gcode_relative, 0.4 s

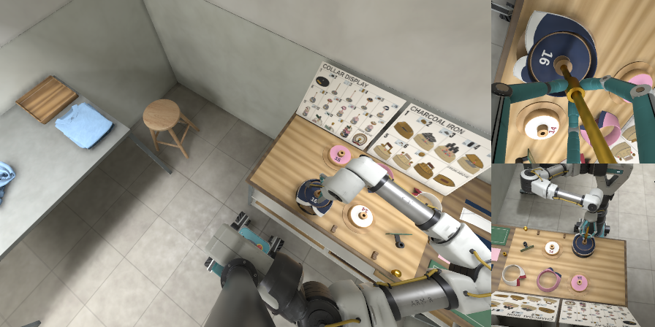R 424 -117 191, 28 -3 -96, 96 -7 28, 18, tips 0 -14 198, 13 9 199, -14 9 199. Base. Camera 62 25 1037, 29 21 -93, 58 -82 0

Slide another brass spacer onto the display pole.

G91 G1 X0.2 Y0.6 Z-40.7 A0.0 B0.0 C0.0 S3.9
M100 (thumb) 0.0 -1.8 0.0
M100 (index) -1.1 0.9 -0.8
M100 (middle) 1.2 -0.5 0.0
